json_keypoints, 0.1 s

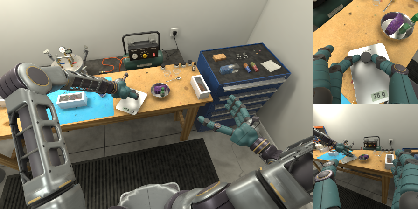R 469 -441 1171, 91 40 -9, 39 -91 -13, 202, tips 0 -119 232, 37 116 235, 0 116 235, -37 116 235. L 875 3 952, 40 -48 -78, -77 -64 0, 39, tips 0 35 232, 37 -125 232, 0 -32 235, -37 -125 232. Camera 45 -16 1937, 57 -11 -82, -20 -98 0
{"right": {"points": [359.2, -489.3, 1181.9, 426.0, -340.2, 1185.5, 511.5, -542.6, 1156.4], "thumb": [0.0, -119.0, 232.1], "index": [36.8, 116.3, 234.7], "middle": [0.0, 116.3, 234.7], "ring": [-36.8, 116.3, 234.7]}, "left": {"points": [827.4, 60.7, 1046.4, 852.8, -15.5, 952.5, 897.8, 22.2, 952.4], "thumb": [0.0, 35.2, 232.0], "index": [36.8, -125.2, 231.8], "middle": [0.0, -31.8, 234.9], "ring": [-36.8, -125.2, 231.8]}}

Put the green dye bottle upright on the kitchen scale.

{"right": {"points": [359.2, -489.4, 1181.8, 425.9, -340.3, 1185.3, 511.5, -542.7, 1156.5]}, "left": {"points": [825.6, 60.4, 1064.4, 848.5, -17.9, 970.6, 898.5, 24.0, 970.5], "thumb": [0.0, 36.2, 232.0], "index": [36.9, -147.2, 219.8], "middle": [0.0, -32.8, 234.9], "ring": [-36.9, -147.2, 219.8]}}
